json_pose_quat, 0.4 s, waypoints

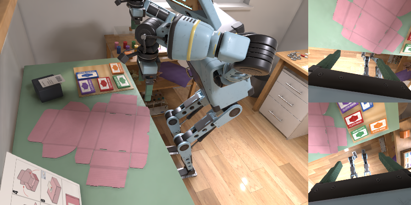R 420 -103 330, 0 0 -100, 0 -100 0, 110. L 453 324 299, 0 0 -100, 0 -100 0, 110. Base. Camera 606 923 760, -24 -72 -65, -97 23 10
{"right": {"position": [0.420, -0.103, 0.330], "rotation": [0.001, -1.000, 0.001, 0.000], "gripper": 0.110}, "left": {"position": [0.453, 0.324, 0.299], "rotation": [0.000, 1.000, 0.000, 0.000], "gripper": 0.110}, "base": [0.000, 0.000, 0.000]}

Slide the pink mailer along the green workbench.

{"left": {"position": [0.453, 0.324, 0.300]}, "base": [-0.003, 0.011, 0.008]}
